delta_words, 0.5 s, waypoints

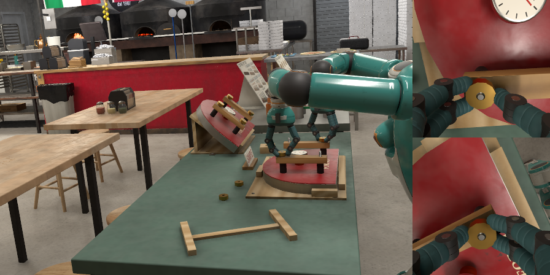R 381 415 1669, 0 100 0, 75 0 -66, 18, tips 0 -20 145, 12 13 146, -12 16 146. L 213 416 1522, 0 100 0, 92 0 -39, 17, tips 0 19 145, 12 -17 147, -12 -14 147. Base. Camera 522, -2 22 97, 100 8 0

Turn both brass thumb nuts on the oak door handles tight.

R left 1 near 1 cw 13 close 16t500530485i500479490m500475488 L right 2 up 1 away 2 cw 13 close 15t500470485i500525489m500523489 B500500500
